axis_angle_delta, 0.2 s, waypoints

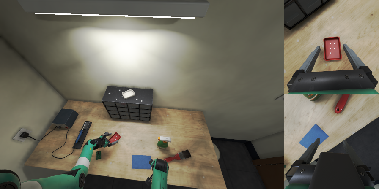R 335 24 102, 0 0 -100, 0 -100 0, 80. L 220 403 42, 55 10 -83, 18 -98 0, 80. Base. Camera 249 58 943, 40 48 -78, 77 -64 0

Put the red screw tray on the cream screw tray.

right position: 0.0 0.0 0.0
left position: 0.0 0.0 -0.7
base: 0.0 0.0 0.0
